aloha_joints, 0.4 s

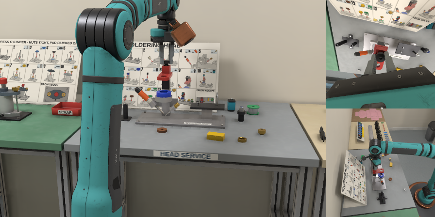R joints -15 6 81 0 92 149, 695 169 222, 1 0 -100, 72 -69 1, 23. Camera -568 -568 468, 82 49 -28, 51 -86 0
[-0.262, 0.103, 1.418, -0.003, 1.610, 2.595, 0.21]

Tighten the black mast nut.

[-0.263, 0.104, 1.417, -0.005, 1.612, 2.866, 0.00]
